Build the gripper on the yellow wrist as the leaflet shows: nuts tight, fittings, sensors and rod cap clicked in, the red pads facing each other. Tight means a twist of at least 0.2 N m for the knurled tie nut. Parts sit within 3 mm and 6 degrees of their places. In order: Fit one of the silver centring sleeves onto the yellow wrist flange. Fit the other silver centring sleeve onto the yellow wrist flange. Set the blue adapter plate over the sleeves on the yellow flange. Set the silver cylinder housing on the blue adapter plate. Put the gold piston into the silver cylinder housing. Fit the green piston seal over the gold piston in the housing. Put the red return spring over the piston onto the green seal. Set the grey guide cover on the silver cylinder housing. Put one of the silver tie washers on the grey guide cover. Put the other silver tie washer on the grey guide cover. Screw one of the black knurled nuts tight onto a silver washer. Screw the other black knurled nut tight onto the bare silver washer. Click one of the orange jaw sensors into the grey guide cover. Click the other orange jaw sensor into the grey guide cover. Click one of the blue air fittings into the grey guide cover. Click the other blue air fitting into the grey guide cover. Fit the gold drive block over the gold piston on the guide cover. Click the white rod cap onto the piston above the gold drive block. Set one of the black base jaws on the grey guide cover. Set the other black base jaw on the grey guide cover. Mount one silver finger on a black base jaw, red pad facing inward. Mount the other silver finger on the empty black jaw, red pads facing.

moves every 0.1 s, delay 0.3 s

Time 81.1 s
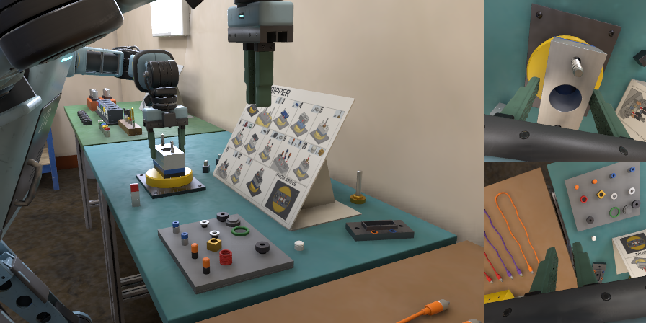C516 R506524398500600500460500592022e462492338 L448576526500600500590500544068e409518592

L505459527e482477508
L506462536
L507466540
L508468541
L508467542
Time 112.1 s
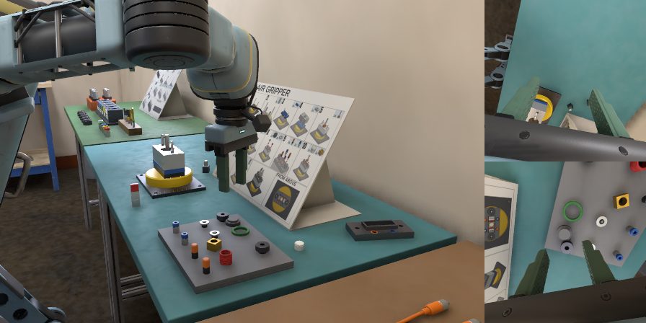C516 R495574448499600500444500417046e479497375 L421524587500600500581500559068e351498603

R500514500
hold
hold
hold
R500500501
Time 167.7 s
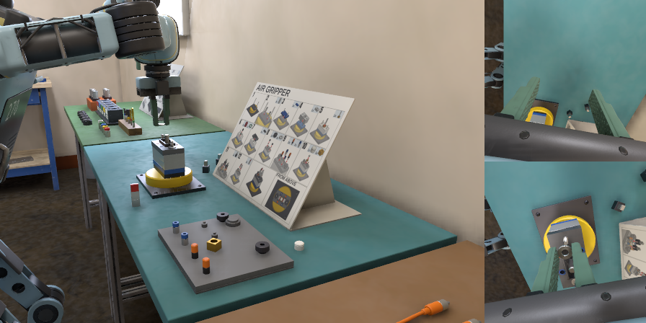C516 R442558535500600500589500545019e450497458 L422524604500600500590500544068e357499631

hold
R501507499
R501514500500501500500e500503501
R500516500e500505502
R500512500
R500510500
R500506500
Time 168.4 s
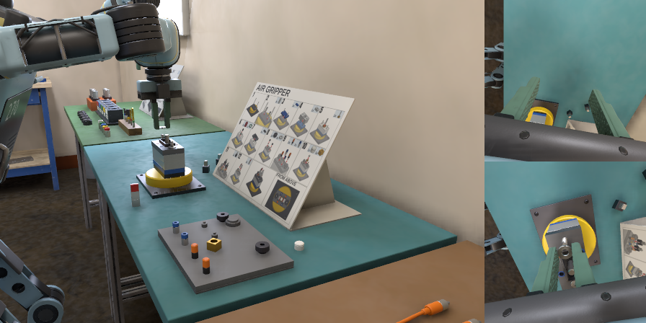C516 R442561535500600500590500544019e450498458 L422524604500600500590500544068e357498631

hold
R500504500
hold
hold
R500502500
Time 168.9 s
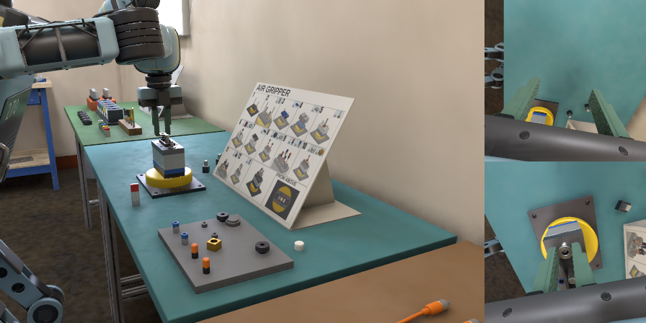C516 R442565535500600501590499544019e450500458 L422524604500600500590500544068e357498631

R501501499
R500501500
hold
R499501501
hold
R499501501
hold
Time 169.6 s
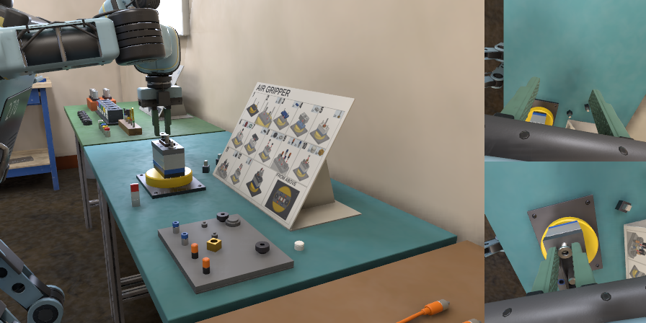C516 R442565535500600500590500544019e450500458 L422524604500600500590500544068e357498631

hold
R500501500
R501502499
R501502499
hold
hold
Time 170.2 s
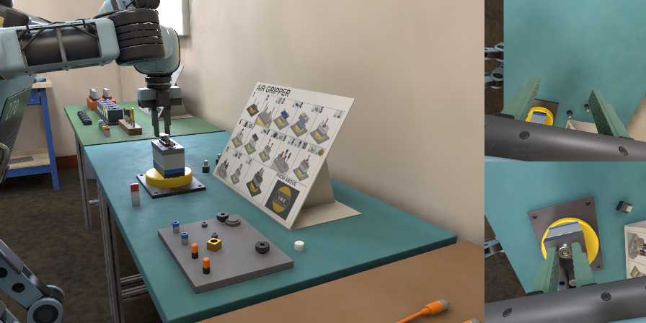C516 R442565535500600500590500544019e450500458 L422524604500600500590500544068e357498631

R501504499
R501508499
R501508499
R501506499
hold
hold
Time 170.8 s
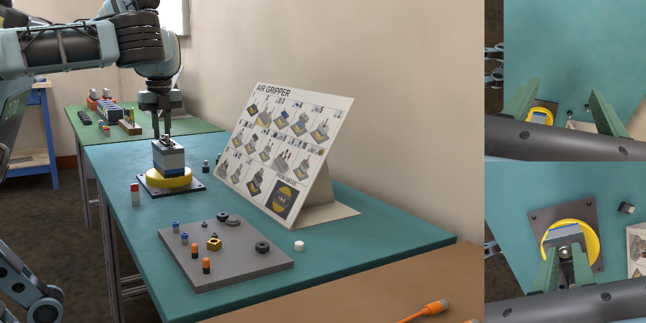C516 R442568535500600501590500544019e450502458 L422524604500600500590500544068e357498631

R501501499
hold
R501501499499500500515
R501501499499500500509
hold
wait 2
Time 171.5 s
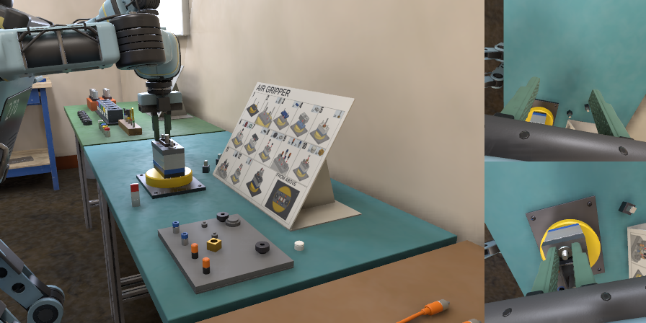C516 R442569535500600500590500544021e450502458 L422524604500600500590500544068e357498631

hold
R500499500
R500492500
R500482500
R502471496e500482493
R506466488e502480485
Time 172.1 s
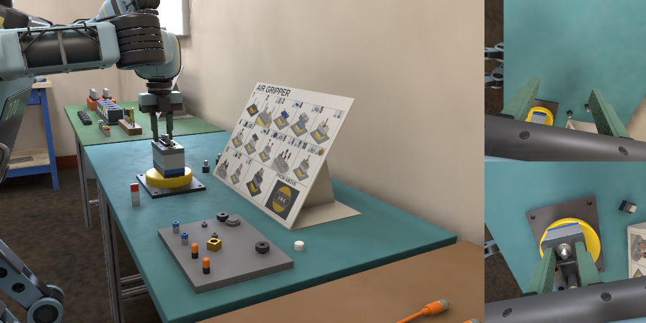C516 R442568535500600500590500544028e450502458 L422524604500600500590500544068e357498631

R515477474500499500500e506487473
R522494461500498500500e509495461
R526503455
R526506454500499500500
R526507454500498500500
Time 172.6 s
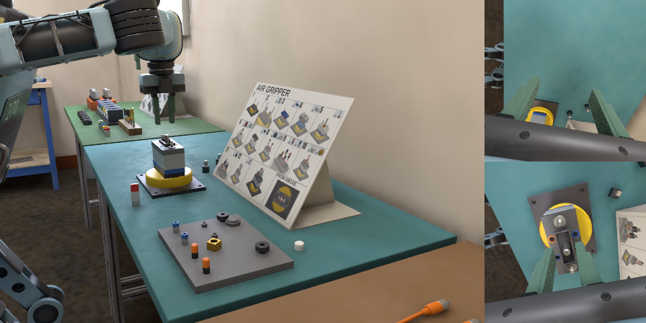C516 R447555527500600500589500545028e451495452 L422524604500600500590500544068e357498631

R525508454e501503457
R525507455499499500500
R526506455499498500500
R526508455500498500500
R526507454500498500500
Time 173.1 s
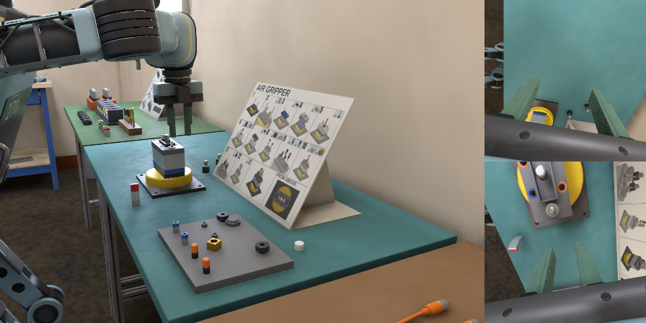C516 R463559499500600500588500547028e454497422 L422524604500600500590500544068e357498631

R525507454e492503467
R526507455499499499500
R526506455500498499500
R526507454500498500500
R525508454e489504475
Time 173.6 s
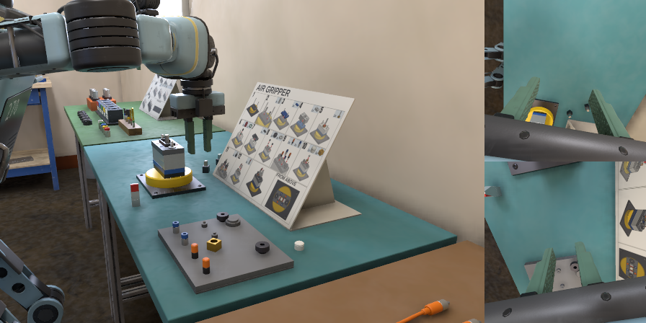C516 R476563477500600500587500550028e452500405 L422524604500600500590500544068e357498631

R525507455499498500500e489502478
R526506455e490504481
R526507455500499500500e491504484
R526507454500499499500
R525508455500498499500
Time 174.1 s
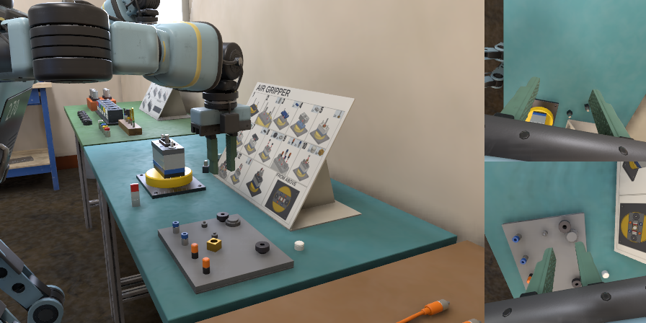C516 R492567450500600500584500554028e445503389 L422524604500600500590500544068e357499631

R524510456
R523513459499499500500
R517524470
R510533483
R504530493e502509503
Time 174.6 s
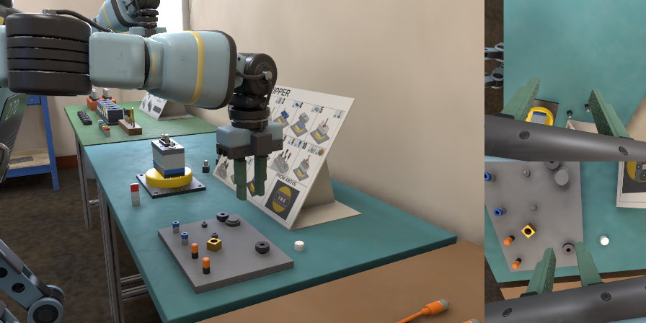C516 R506572426500600500583500556028e442507383 L422524604500600500590500544068e357498631

R501521499500499499500
R500510501
hold
hold
hold
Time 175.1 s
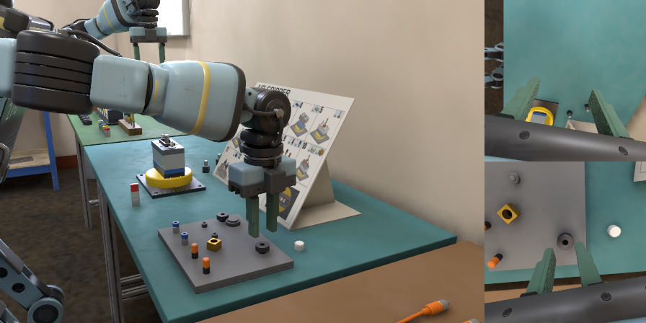C516 R508585421500600500582500557028e442511384 L422524604500600500590500544068e357498631

hold
R500500501
hold
R500500501
hold
hold
R500500500500500500508
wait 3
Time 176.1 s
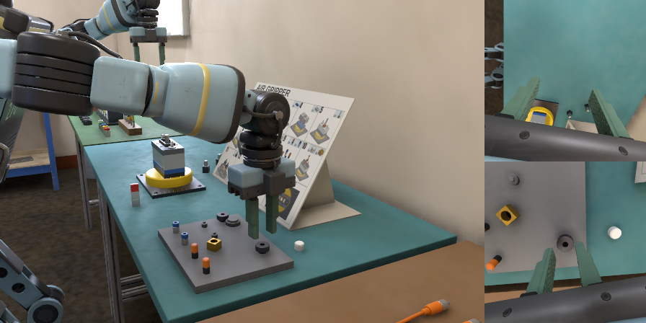C516 R508585422500600500582500557030e442512384 L422524604500600500590500544068e357498631

R500501500
R500508500
R500515500
R500515500
R500512500
R500506500
R500502500
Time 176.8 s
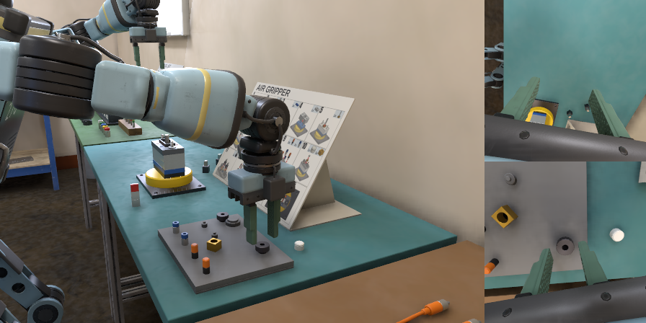C516 R508588422500600500582500557036e443513385 L422524604500600500590500544068e357498631

hold
hold
R500500500500500500464
hold
hold
hold
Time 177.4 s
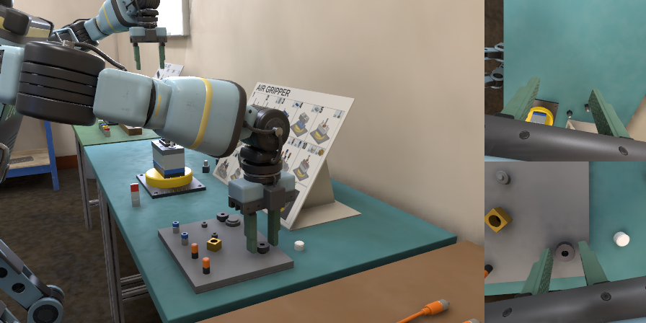C516 R508592422500600500582500557035e443515385 L422524604500600500590500544068e357498631

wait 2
R500499500
R499491500
R498480502500498500500
R494470510500494500500
R489465520500490500500e499483497
R482469532500487500500e501483501
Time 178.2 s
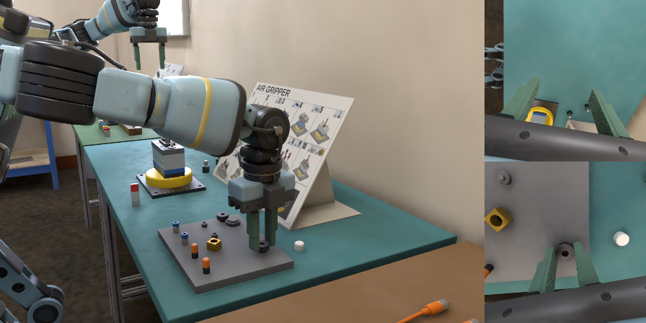C516 R508590422500600500582500557024e443514385 L423524604500600500590500544068e357498631

R476476541500484501500
R475479545500482501500
R474483545500482501500
R475482543500482500500
R475482542500481500500e508489515
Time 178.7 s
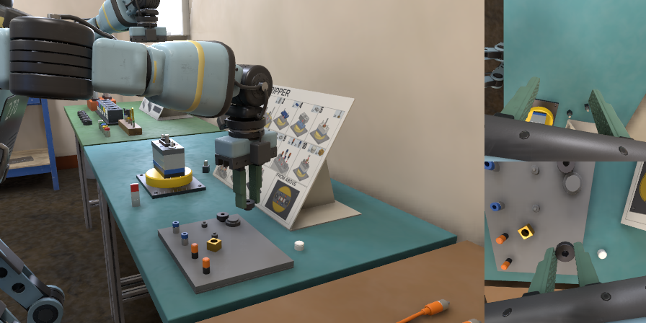C516 R500574435501600500569499572024e442507384 L422523604500600500590500544068e357498631

R476482541500481500500e509488518
R477483540500481501500e509491519
R477483540500481501500e509491521
R477483540501481500500e509492523
R477483540500482500500e508490524
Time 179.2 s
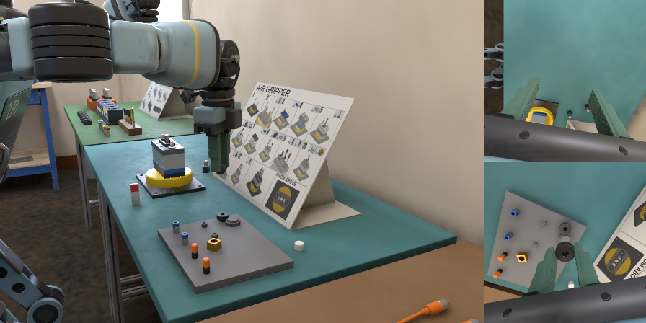C516 R485563460501600500536500593024e447501394 L422524604500600500590500544068e357499631

R476483540500481500500e509490530
R476483541500481500500e508491531
R476483542500482500500e507491534
R475481544500482500500e505488535
R474481544501482500500e504490539
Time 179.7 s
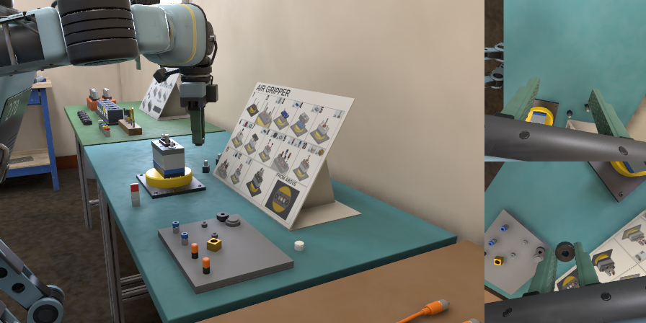C516 R473555480500600500504500600024e451497405 L422524604500600500590500544068e357499631

R473482545500483501500e502491541
R475485543500484500500e500492541
R480503535501487500500e500500532
R487523523501490500500e501509521
R494527511500495500500e502513511
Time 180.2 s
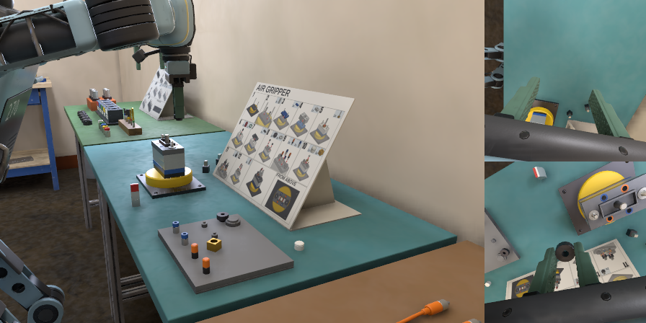C516 R459545503500600500470500595024e454491426 L422524604500600500590500544068e357499631

R499520503
R499513499
R500503500
hold
hold
